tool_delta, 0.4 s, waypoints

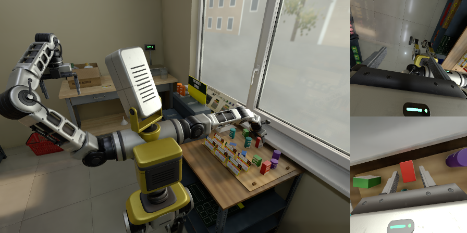R 620 795 1117, 43 88 19, 41 0 -91, 54. L -482 290 749, 0 100 0, 91 0 42, 110. Base. Camera 874, 0 48 88, 100 0 0

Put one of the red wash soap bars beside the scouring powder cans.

R501500498500500500464 B500500500
